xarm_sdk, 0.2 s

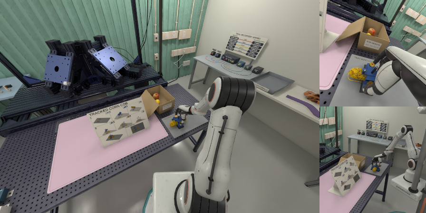R 632 -34 79, -5 21 -98, 98 20 -1, 65, tips 22 7 176, 21 126 178, 9 62 105, -14 58 94, -30 55 84. Base. Camera 23 154 848, 71 -2 -70, -3 -100 0
arm.set_servo_cartesian([632.2, -34.3, 79.5, -179.7, -12.4, 101.6])
arm.set_gripper_position(408)
arm.move_thumb(22.4, 7.0, 176.4)
arm.move_index(20.5, 125.7, 178.1)
arm.move_middle(9.1, 61.8, 105.0)
arm.move_ring(-14.4, 57.6, 93.6)
arm.move_little(-30.4, 55.2, 84.4)
base.move(0.0, 0.0, 0.0)

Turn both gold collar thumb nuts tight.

arm.set_servo_cartesian([632.7, -34.2, 89.5, -180.0, -11.8, 98.6])
arm.set_gripper_position(312)
arm.move_thumb(25.4, 19.0, 176.4)
arm.move_index(20.4, 117.4, 178.6)
arm.move_middle(9.2, 61.5, 104.4)
arm.move_ring(-14.5, 58.2, 92.8)
arm.move_little(-30.0, 55.6, 84.1)
